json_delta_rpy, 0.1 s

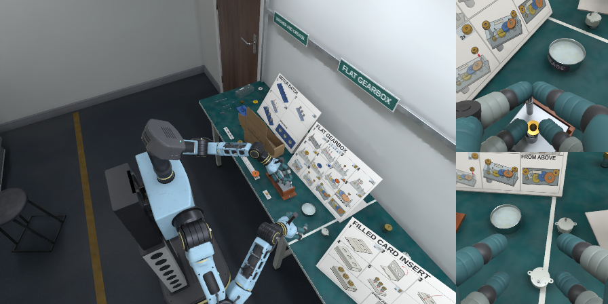R 498 -290 154, 79 14 -60, 17 -98 0, 39, tips 19 -28 131, 19 28 131, -19 28 131, -19 -28 131. L 609 -46 101, 47 -66 -58, -82 -58 -1, 0, tips 19 6 131, 19 -7 131, -19 -11 131, -19 14 131. Base. Camera 52 -655 1259, 24 60 -76, 91 -42 -4

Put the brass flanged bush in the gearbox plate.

{"left": {"position": {"x": 0.7, "y": 0.7, "z": -2.0}}}
